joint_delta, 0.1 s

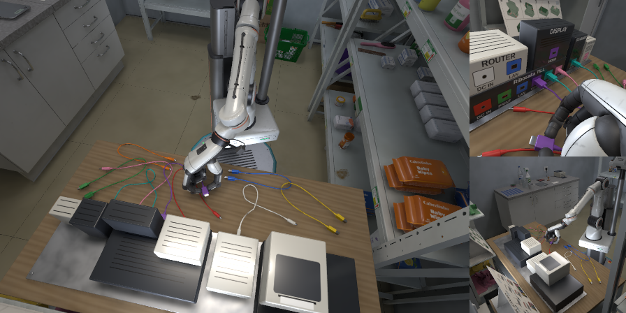R joints 21 -12 135 -62 38 103, 489 -248 45, 39 2 -92, 3 -100 -1, 4, tips 24 48 154, 27 84 157, 9 63 89, -14 60 80, -31 59 72. Torso joints 343. Base. Camera 866 -269 810, -54 18 -82, 23 97 5

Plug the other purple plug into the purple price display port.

R541523450513543484496t502515494i502485492m500501500r500501499l501500500 B500500500
